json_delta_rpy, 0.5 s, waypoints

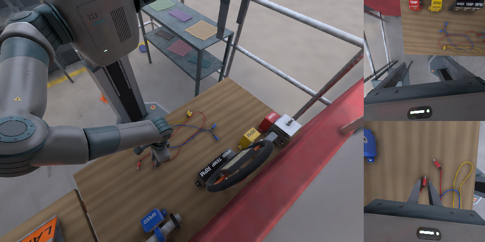R 533 -215 37, -8 -21 -97, -95 32 0, 24. L 496 293 420, 0 0 -100, 0 -100 0, 128. Base. Camera 792 -298 763, -37 38 -85, 74 67 -2

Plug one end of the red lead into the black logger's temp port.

{"right": {"position": {"x": -0.2, "y": -0.5, "z": -21.2}, "rotation": {"roll": 0.5, "pitch": -0.6, "yaw": 0.0}, "grip": 0.00}, "left": {"position": {"x": 0.1, "y": -0.1, "z": -0.1}, "rotation": {"roll": 0.1, "pitch": 0.0, "yaw": 0.0}}, "base": {"forward": -0.1, "left": -0.1, "turn_left": 0.0}}
